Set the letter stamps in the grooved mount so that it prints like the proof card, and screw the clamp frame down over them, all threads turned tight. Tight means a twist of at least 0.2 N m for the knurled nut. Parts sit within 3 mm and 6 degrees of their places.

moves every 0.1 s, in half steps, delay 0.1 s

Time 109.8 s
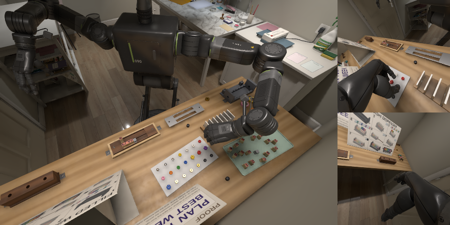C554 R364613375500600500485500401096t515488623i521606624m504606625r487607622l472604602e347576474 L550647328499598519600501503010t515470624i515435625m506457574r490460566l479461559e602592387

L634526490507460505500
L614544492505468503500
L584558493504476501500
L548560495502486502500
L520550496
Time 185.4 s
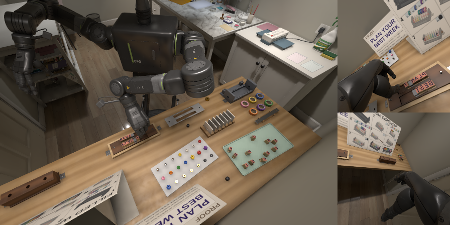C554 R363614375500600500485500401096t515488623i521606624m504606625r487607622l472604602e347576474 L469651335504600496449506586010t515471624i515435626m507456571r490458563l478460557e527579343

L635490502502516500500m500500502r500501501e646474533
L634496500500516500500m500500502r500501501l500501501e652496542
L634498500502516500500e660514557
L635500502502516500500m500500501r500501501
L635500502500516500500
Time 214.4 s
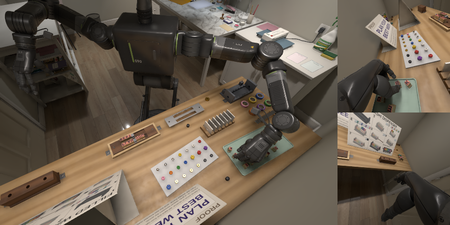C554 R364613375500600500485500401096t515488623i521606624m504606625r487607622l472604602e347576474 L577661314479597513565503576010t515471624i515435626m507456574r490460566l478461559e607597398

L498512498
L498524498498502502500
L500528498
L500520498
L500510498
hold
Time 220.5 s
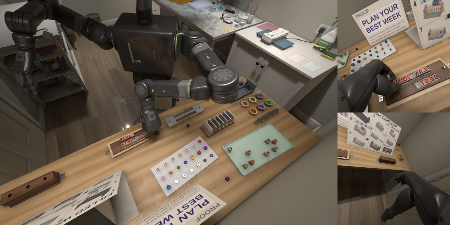C554 R364614375500600500485500401096t515488623i521606624m504606625r487607622l472604602e347576474 L473661339472596499449486585003t516466624i516441625m507455563r490457556l478458551e546588343

L502506500
L504504497
L504504497498500498500
L498506502484498491500e454496494
L494508511471498483500
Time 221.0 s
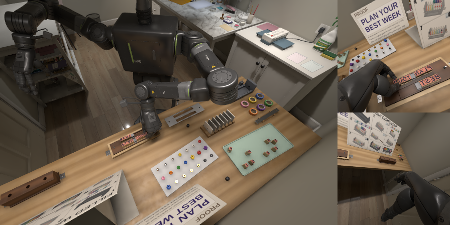C554 R364614375500600500485500401096t515488623i521606624m504606625r487607622l472604602e347576474 L473663338472596499449486585003t516467624i516441625m507455563r490457556l478458551e546590343

L492504510473500485500
hold
L502498500496500499500
hold
hold
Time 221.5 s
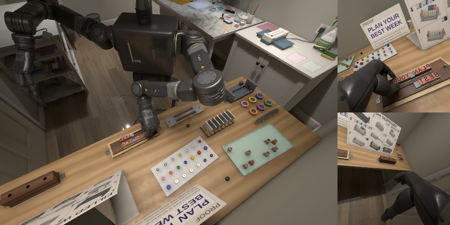C554 R363614375500600500484500401096t515488623i521606624m504606625r487607622l472604602e347576474 L472664339481597484448503585004t516467624i516442625m507455563r490457556l478458551e535589342

hold
hold
hold
L500500500
hold
hold
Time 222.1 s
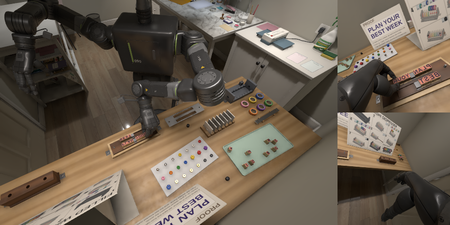C554 R364614375500600500485500401096t515488623i521606624m504606625r487607622l472604602e347576474 L472664340481597484448504585004t516467624i516442625m507455563r490457556l478458551e535589342

hold
Lt501494498i501505498
Lt501500500i500501500
Lt500501500i500499500
Lt500502500i500499500
Lt500502500i500498500
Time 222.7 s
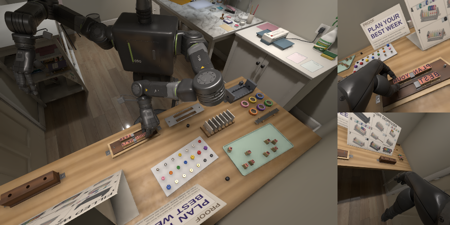C554 R364614375500600500485500401096t515488623i521606624m504606625r487607622l472604602e347576474 L472664340481597484448504585006t516468624i516440626m507455563r490457556l478458551e535589342

Lt500503500i500497500
Lt500503500
Lt500501500i499497500m500499503r500501502l500500502
Lm500501507r500502506l501502505
Lm500501504r500502504l501503505
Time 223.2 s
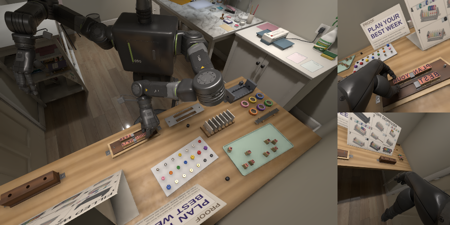C554 R364614375500600500485500401096t515488623i521606624m504606625r487607622l472604602e347576474 L472664340481597484448504585011t515471624i516436626m507455564r490458557l478458552e535589342

L502492500m499501506r500501507l501502505
L502480500m499499504r500501505l500500503
L506460499l500500503
L514438498m500500502r500500502
Re502500500 L539428493502500498500r500500501e550448516
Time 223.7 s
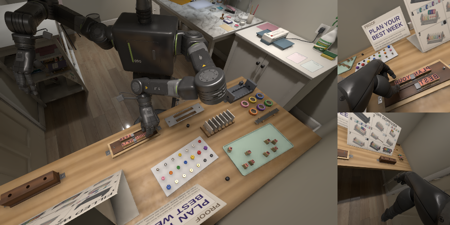C554 R364614375500600500485500401096t515488623i521606624m504606625r487607622l472604602e347576474 L472661340480597484448504585011t516471624i515435626m506455571r490460565l478460558e536588342

L575432487504498497500m500501501e588444527
L606450481503498495500m500500501e622456537
L626472479503496495500m500500502e639480548
L632488478503496493500e638494559
L632498476503496493500m500501501e639504571
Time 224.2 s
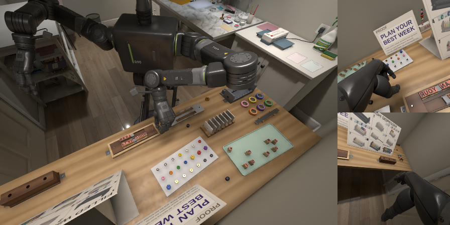C554 R364613375500600500485500401096t515488623i521606624m504606625r487607622l472604602e347576474 L490647337483597485447503585010t516471624i515435626m506456573r490460566l478461559e558578349

L630502477505498493500e633516584
L630500477505498493500e627524597
L632498478503496493500e617530607
L632500478503496493500e606536615
L632498476503496495500e595546621
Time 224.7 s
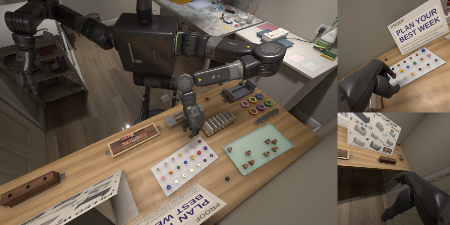C554 R364614375500600500485500401096t515488623i521606624m504606625r487607622l472604602e347576474 L522647331488599488445503584010t516471624i515435626m506457574r490460566l478461559e589582370

L630500477503498495500e574552621
L634498476503496493500e561552615
L632502476503496493500
L632498474503496493500
L630500477503498493500
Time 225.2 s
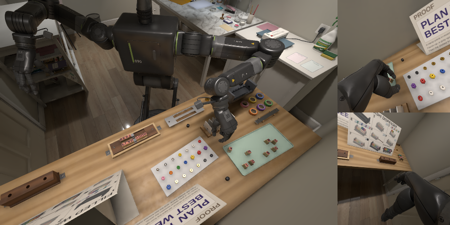C554 R364613375500600500485500401096t515488623i521606624m504606625r487607622l472604602e347576474 L554647326493599491443503582010t516471624i515435626m506457574r490460566l478461559e607593398

L630500477505498493500
L630500477505498493500
L630500475503496493500
L630502475503496493500e502522532
L628510475503496493500e502516522
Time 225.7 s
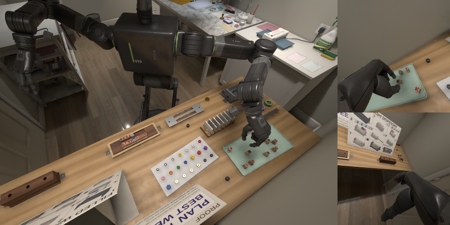C554 R364613375500600500485500401096t515488623i521606624m504606625r487607622l472604602e347576474 L588647321498600494441503581010t516471624i515435626m506457574r490460566l478461559e610602414

L622526476503498493500e500512512
L604546481503498493500
L575558487
L543558490
L517546495
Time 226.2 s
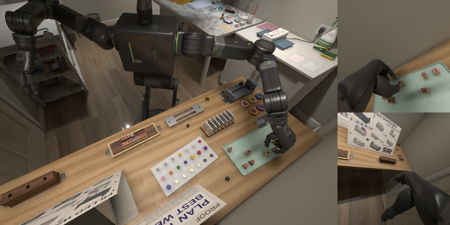C554 R364613375500600500485500401096t515488623i521606624m504606625r487607622l472604602e347576474 L613656317501600497440503580010t516471624i515435626m506457574r490460566l478461559e610604416

L502528498
L498512498
hold
hold
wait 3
L497498496
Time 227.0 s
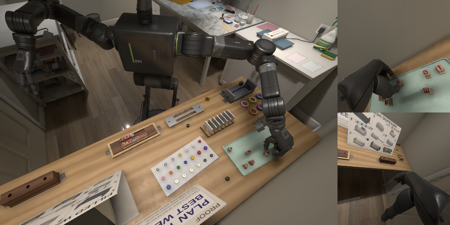C554 R364613375500600500485500401096t515488623i521606624m504606625r487607622l472604602e347576474 L614661317502600496440504580010t516471624i515435626m506457574r490460566l478461559e610603416

hold
L497500496
L497500496
hold
hold
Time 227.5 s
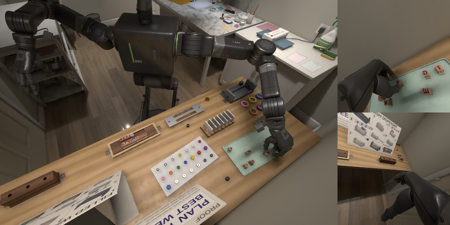C554 R364613375500600500485500401096t515488623i521606624m504606625r487607622l472604602e347576474 L614662316502600496440504580010t516471624i515435626m506457574r490460566l478461559e610603415

L500512498502504500500
L500522498502506498500
L500528498502506498500
L499520496
L500512498
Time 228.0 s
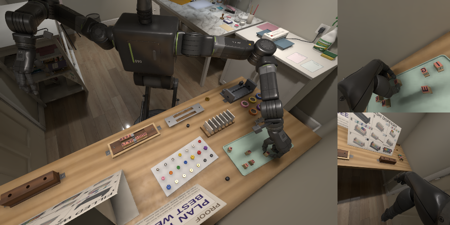C554 R364613375500600500485500401096t515488623i521606624m504606625r487607622l472604602e347576474 L614665316503600497443504582010t516471624i515435626m506457574r490460566l478461559e610603414

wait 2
L498498498
hold
Lt500495500i501506500
hold
Lt499495500i500506500
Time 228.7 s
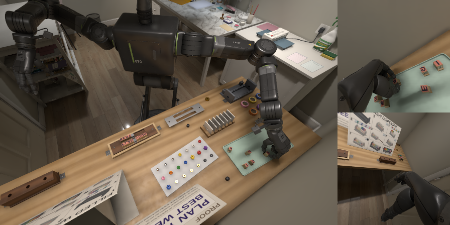C554 R364613375500600500485500401096t515488623i521606624m504606625r487607622l472604602e347576474 L614666316503600497443504582009t516470624i515436626m506457574r490460566l478461559e610603414

hold
Lt500496498i501506498
Lt501492497i502510496m500500497r500500498l501500498
Lt501488496i502512495r500500497
Lt502488496m500500497l501500497
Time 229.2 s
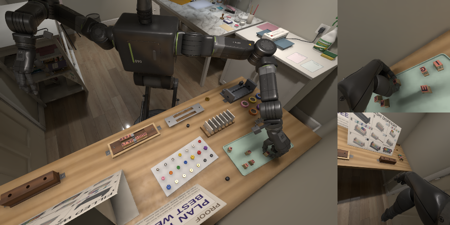C554 R364613375500600500485500401096t515488623i521606624m504606625r487607622l472604602e347576474 L614666316503600497443504582003t515467624i516441625m506457574r490460565l478461559e610603414

L500492498m500500497r500500497
L500478498i502510497m500500497r500500497l501500498
L496456499t501489497m500500497l500500498
L490432500m500500497r500500497l500500498
L462420503
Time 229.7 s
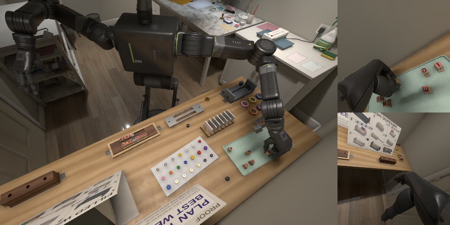C554 R364613375500600500485500401096t515488623i521606624m504606625r487607622l472604602e347576474 L614663316503600497443504582003t515466624i516441625m506456569r490460561l479460555e610603415

L424420509498502498500m500500497r500499497l500499498
L387440516
L368466522498502498500t502489497m500500497r500499498l500499498
L358488521498502498500
L356498522497502496500
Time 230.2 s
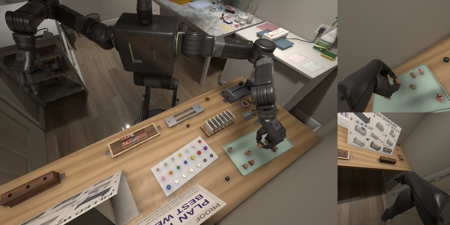C554 R364613375500600500485500401096t515488623i521606624m504606625r487607622l472604602e347576474 L596647319504600495443506582003t515466624i516441625m507456565r490459558l478459552e610602415

L356500522497502496500m500499499r500499499l500499499
L356500522498502498500
L356500524498504498500e474460401
L356500524498504498500r499498499e456452388
L356500524498502498500e440448370
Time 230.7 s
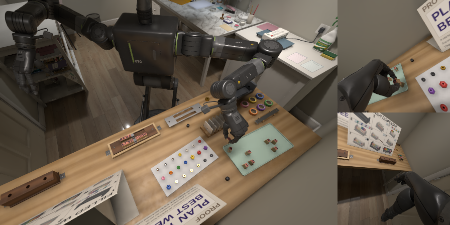C554 R364613375500600500485500401096t515488623i521606624m504606625r487607622l472604602e347576474 L565647324506600492445510583003t516466624i516441625m507455563r490458556l478458551e607595399

L358500521498502498500e420450362
L356500522498502498500e397454358
L356500522498502498500
L358500523498502498500e357470373
L356500524498502498500e334450390
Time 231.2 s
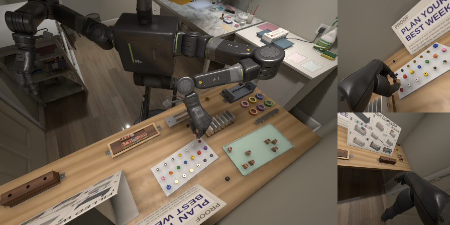C554 R364613375500600500485500401096t515488623i521606624m504606625r487607622l472604602e347576474 L528647330508599489447514584003t516466624i516441625m507455563r489457556l478458551e587584367

L358500523498504498500e318434415
L358500523496504499500e312434438
L358498523496502499500e325474454
L358496523496502499500e338500468
L360504525498502498500
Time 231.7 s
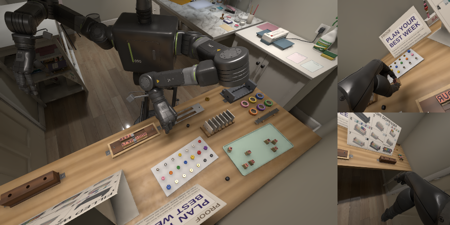C554 R363614375500600500485500401096t515488623i521606624m504606625r487607622l472604602e347575474 L494647336510598485449518584003t516466624i516441625m507455563r489457556l478458551e545573347

L360506525498504498500
L376514522
L404530517498502500500
L443540510498502500500e436546503
L476540504e471548497
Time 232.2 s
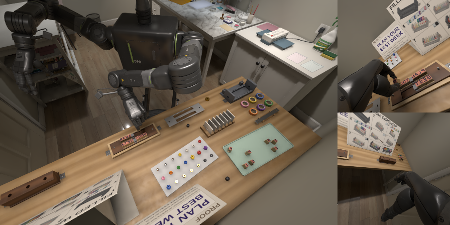C554 R363614375500600500484500401096t515488623i521606624m504606625r487607622l472604602e347576474 L463650341511598483450520584003t516466624i516441625m507455563r489457556l478458551e513579345

L496526501e493538495
L504514499
hold
hold
hold
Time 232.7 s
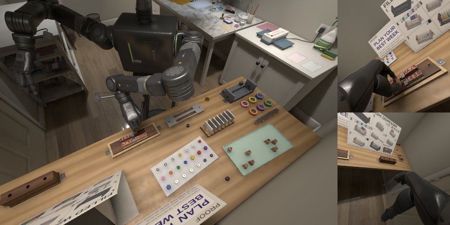C554 R364614375500600500485500401096t515488623i521606624m504606625r487607622l472604602e347576474 L460656342511598483451521585003t516466624i516441625m507455563r489457556l478458551e509586344

hold
hold
L504498499
hold
L504498501
hold
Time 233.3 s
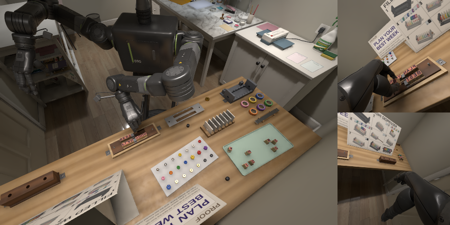C554 R364614375500600500485500401096t515488623i521606624m504606625r487607622l472604602e347576474 L460656342511598482451521585003t516466624i516441625m507455563r489457556l478458551e509586344

hold
hold
L500512498500498498500e494524499
L499524496499496496500e491546497
L500530498e493550497
L502524498500498500500e498536498
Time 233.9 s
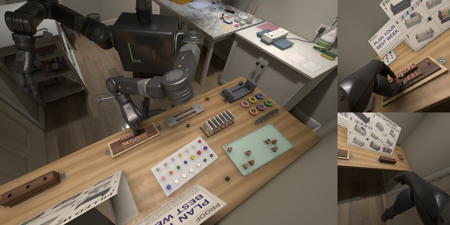C554 R364614375500600500485500401096t515488623i521606624m504606625r487607622l472604602e347575474 L460659342513598482450522584003t516466624i516441625m507455563r489457556l478458551e509590344

L502516498e496520501
L502512498e498514500
L500508500t503489497
L500506502
L500504502
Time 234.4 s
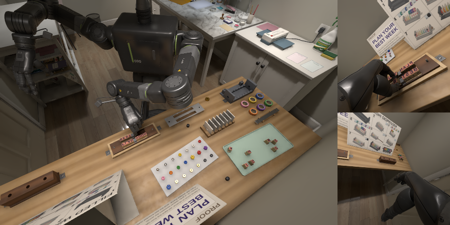C554 R364614375500600500485500401096t515488623i521606624m504606625r487607622l472604602e347576474 L459662342513598483450522584003t516466624i516441625m507455563r489457556l478458551e509596344

L500504502
L498504498
L497504496
L498504498
hold
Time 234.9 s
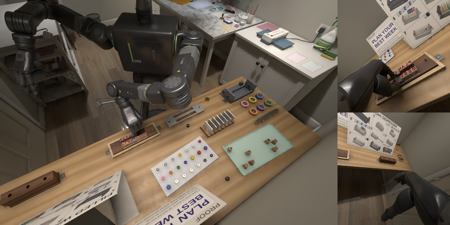C554 R364614375500600500485500401096t515488623i521606624m504606625r487607622l472604602e347576474 L459664341513598482450522584003t517466624i516441625m507455563r489457556l478458551e508597344

hold
hold
Lt501492497i501508497
Lt500497499i500503499
Lt500501500i500499500
Lt500502500i500499500
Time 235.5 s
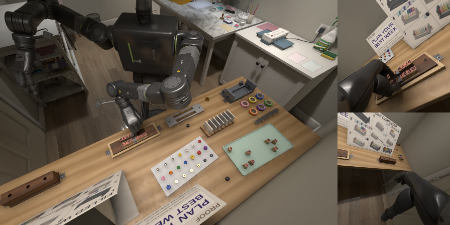C554 R364614375500600500485500401096t515488623i521606624m504606625r487607622l472604602e347576474 L459664342513598482450522584003t516466624i516440626m507455563r489457556l478458551e508597344

Lt500502500i500499500
Lt501502500i500498500
Lt501503500i500497500
L502498500m500500501
Lt499501500i499498500m500501505r500501502l500501501
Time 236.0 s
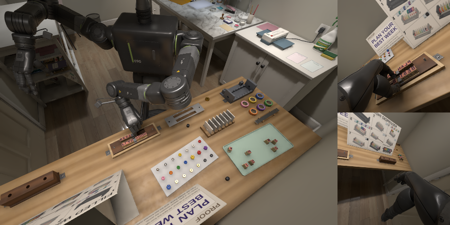C554 R364614375500600500485500401096t515488623i521606624m504606625r487607622l472604602e347576474 L458664342513598483450522584008t517469624i516438626m507455563r489457556l478458551e508597344

Lm500501504r500502506l501502505
L502496500t498500500m500501507r500502504l500502504
L502486500m500500505r500502507l501501506
L502472500m500500505e500478500
L510448500r500501505l501500504e504452501
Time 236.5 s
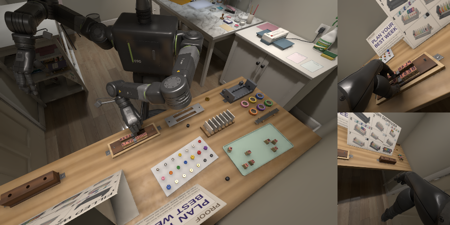C554 R364614375500600500485500401096t515488623i521606624m504606625r487607622l472604602e347576474 L459663342513598483450522584010t515471624i515435626m507457570r490459561l478460555e508597344

L522430498502498500500m499500502e515422503
Re502496502 L558426496502498502500m499500502e546390506
L594438493505496503500e573374513
L626464492505496505500e608406511
L636482490507494505500e621430515
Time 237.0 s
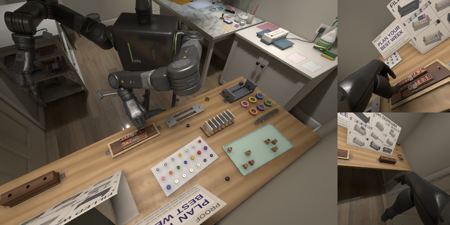C554 R363614375500600500485500401096t515488623i521606624m504606625r487607622l472604602e347575474 L468649341512598484449520583010t515471624i515435626m506457574r490460566l479461559e516577345

L638496489507494503500e627452518
Re498506500 L636498488507494503500e631464527
L636498490505496503500
L637498492505496503500e660510544
L639498491505496503500e664520562
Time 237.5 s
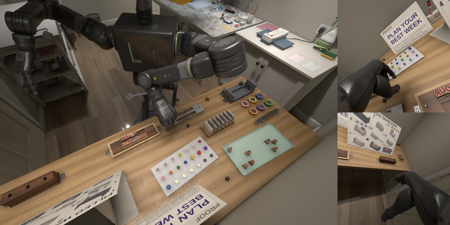C554 R364614375500600500485500401096t515488623i521606624m504606625r487607622l472604602e347576474 L500647339509599489445514582010t515471624i515435626m506457574r490460566l479461559e548565350

L638500489504496501500e660526579
L636500490504496501500e656540598
L635500492503496504500e660582620
L637500492503496504500e651604642
L639500491502496502500e629616656
